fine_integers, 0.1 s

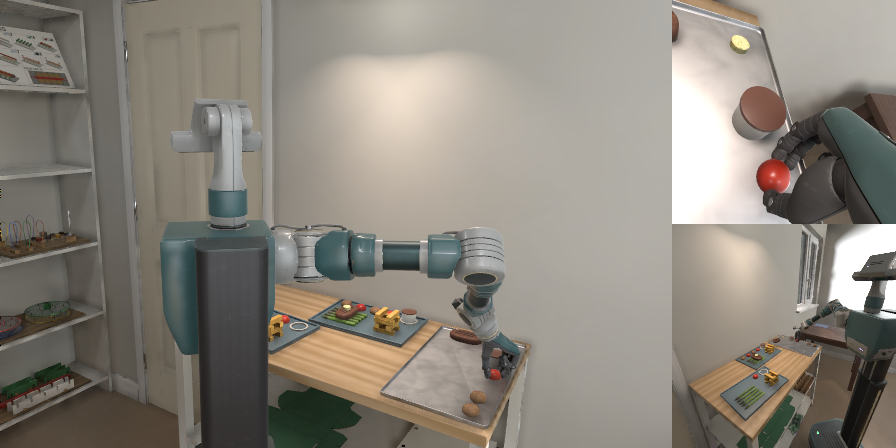R 157 -706 20, 3 4 -100, 10 -99 -3, 27, tips 15 24 125, 24 67 126, 6 66 125, -10 41 62, -21 40 56. Base. Camera -922 28 691, 95 -24 -22, -24 -97 3
15734,-70595,1973,-31016,-1525,-450,2728,1469,2407,12480,2377,6689,12578,595,6581,12490,-1028,4099,6164,-2139,4030,5596,0,0,0

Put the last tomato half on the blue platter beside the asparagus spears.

15944,-70444,3253,-31002,-1599,-451,1231,1571,2838,12360,2307,6486,12471,594,6455,12534,-998,4074,6181,-2098,4026,5595,4,4,1
